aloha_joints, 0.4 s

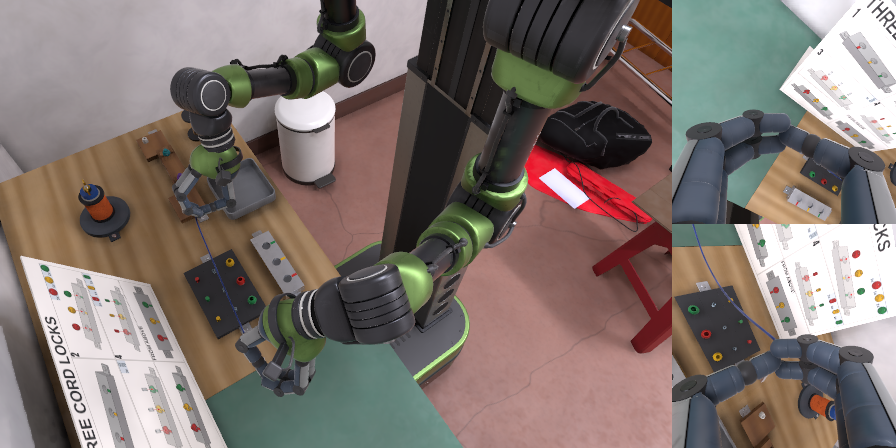R joints -8 -15 128 21 -108 22, 443 -117 239, 66 18 -73, 74 -31 59, 0, tips 0 -11 127, 12 -2 128, -12 -2 129. L joints 15 -10 131 45 -83 105, 494 245 302, 47 1 -88, 44 -87 22, 0, tips 0 5 130, 12 -3 130, -12 -5 131. Torso joints 773. Base. Camera 544 480 1018, -33 -45 -83, -82 58 0
[0.267, -0.168, 2.288, 0.778, -1.447, 1.830, 0.00, 0.000, 0.005, 0.130, 0.012, -0.003, 0.130, -0.012, -0.005, 0.131, -0.132, -0.261, 2.240, 0.361, -1.885, 0.389, 0.00, 0.000, -0.011, 0.127, 0.012, -0.002, 0.128, -0.012, -0.002, 0.129, 0.773, 0.000, 0.000, 0.000]

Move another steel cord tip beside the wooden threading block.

[0.262, -0.170, 2.291, 0.774, -1.445, 1.833, 0.00, 0.000, 0.000, 0.127, 0.012, -0.001, 0.128, -0.012, 0.000, 0.128, -0.126, -0.262, 2.241, 0.363, -1.886, 0.384, 0.00, 0.000, -0.007, 0.125, 0.012, -0.004, 0.127, -0.012, -0.006, 0.126, 0.773, -0.005, -0.081, 0.002]
